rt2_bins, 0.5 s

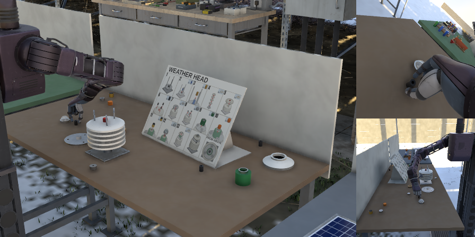R 389 188 23, -10 -3 -99, -25 97 0, 16, tips 13 19 104, 12 59 106, 5 37 62, -9 34 55, -18 33 50. Base. Camera -710 -1500 791, 67 65 -36, 70 -72 -1

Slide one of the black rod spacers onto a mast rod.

0 128 129 127 128 128 128 205 128 128 128 128 128 128 128 128 128 128 128 128 128 128 128 128 128 128
